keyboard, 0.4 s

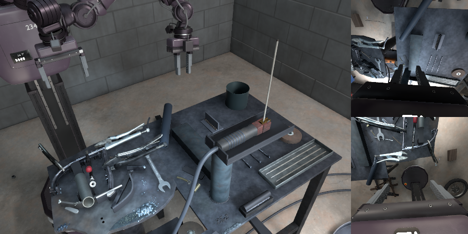R -367 440 754, 0 100 0, -86 0 -51, 110. L 2 521 905, -3 96 -29, 86 17 47, 34. Camera 1597, -3 63 77, 100 5 0

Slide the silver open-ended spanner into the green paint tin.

L> a11 f11 s49 k16 j2 x8
